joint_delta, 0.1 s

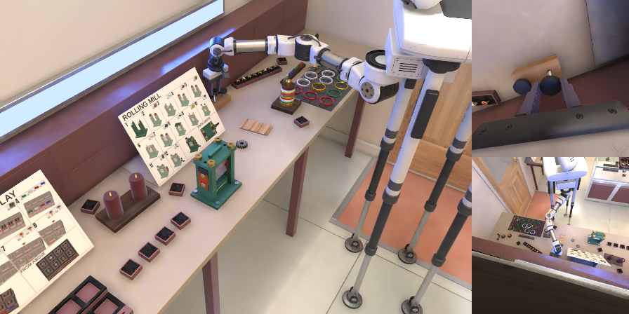R joints 45 90 -93 58 -93 83 -135, 901 -197 97, 10 -6 -99, 52 85 0, 36. Torso joints 632. Base. Camera 440 1343 1110, 17 -73 -66, -97 -23 0

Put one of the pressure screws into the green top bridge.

R508536520543521533500490 B500500500
